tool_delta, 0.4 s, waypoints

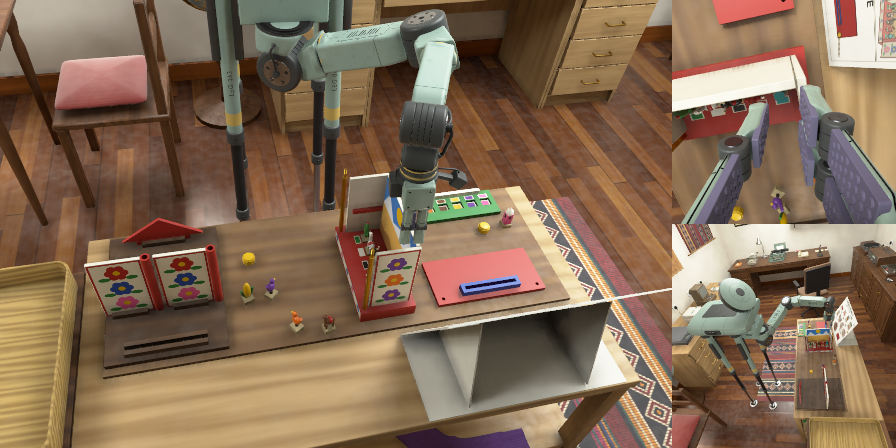R 177 795 725, 6 100 0, 2 0 -100, 22. Base. Camera 1782, 3 74 68, 100 -5 0

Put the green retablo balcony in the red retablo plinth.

R545420503495498584511 B500500500
